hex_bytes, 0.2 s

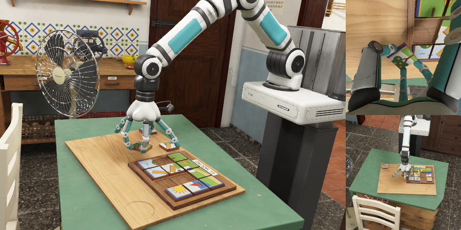R -69 427 940, -3 100 -6, -36 -7 -93, 55, tips 0 -37 147, 112 -36 129, 21 28 148, -20 28 146, -112 -36 129. Base. Camera 500, 3 32 95, 100 -8 0

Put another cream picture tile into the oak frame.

9857F28167C9861347BEC800800800800800800800800800800800800800800800800800800
